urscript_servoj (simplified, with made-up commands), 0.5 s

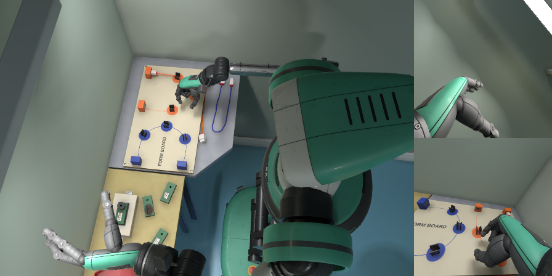R joints -28 35 18 117 42 -50 30, 386 -359 79, 14 35 -92, 93 -36 1, 18, tips 15 23 124, 16 70 126, 7 43 74, -10 41 66, -21 39 60. L joints 57 36 3 129 42 -85 110, 461 217 702, 65 -76 2, -76 -65 0, 96, tips 15 12 123, 21 -106 124, 4 -106 125, -13 -107 122, -28 -104 102. Torso joints 376. Base. Camera 181 371 1440, 8 -40 -91, -99 -9 -4
right: servoj([-0.4864, 0.6098, 0.3084, 2.0366, 0.7268, -0.8709, 0.5185])
right: rq_move(206)
right: set_thumb([0.015, 0.023, 0.124])
right: set_index([0.016, 0.070, 0.126])
right: set_middle([0.007, 0.043, 0.074])
right: set_ring([-0.010, 0.041, 0.066])
right: set_little([-0.021, 0.039, 0.060])
left: servoj([0.9888, 0.6297, 0.0445, 2.2476, 0.7325, -1.4777, 1.9196])
left: rq_move(0)
left: set_thumb([0.015, 0.012, 0.123])
left: set_index([0.021, -0.106, 0.124])
left: set_middle([0.004, -0.106, 0.125])
left: set_ring([-0.013, -0.107, 0.122])
left: set_little([-0.028, -0.104, 0.102])
set_torso([0.376])
set_base([0.000, 0.000, 0.0000])

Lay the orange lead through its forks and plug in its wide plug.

right: servoj([-0.6199, 0.7569, 0.2817, 2.0525, 1.1064, -0.7850, 0.1134])
right: set_index([0.015, 0.070, 0.126])
left: servoj([0.9906, 0.6298, 0.0434, 2.2463, 0.7325, -1.4784, 1.9199])
